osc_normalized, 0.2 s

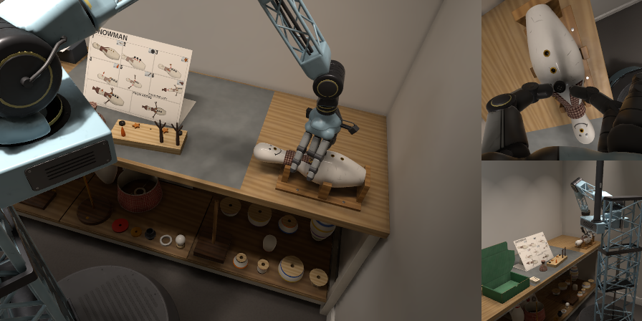R 818 -155 156, 16 -11 -98, -97 -23 -13, 28, tips 0 -27 158, 30 124 157, 0 24 160, -30 124 157. Base. Camera 23 -619 961, 48 51 -71, 79 -61 10

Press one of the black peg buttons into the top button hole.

[0.005, 0.004, 0.031, -0.016, 0.057, -0.014, 0.76, 0.000, 0.021, 0.000, 0.000, 0.000, 0.000, 0.000, -0.022, 0.000, 0.000, 0.000, 0.000, 0.000, 0.000, 0.000]
